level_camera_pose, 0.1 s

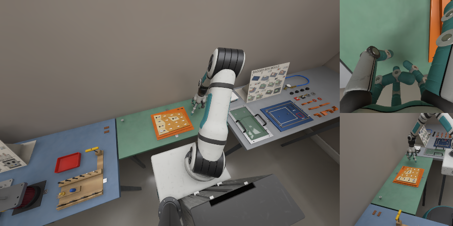R 245 802 613, 0 100 -1, -63 1 77, 33, tips 0 -24 147, 112 -37 129, 15 20 147, -14 20 146, 20 7 93. Base. Camera 867, 0 83 56, 100 0 0
R561701403500600499437501577033t500500500i500500500m500500500r500500500l500500500 B500500500

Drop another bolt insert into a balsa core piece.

R573701412500600500432500573033i499501500m500501499r499501500
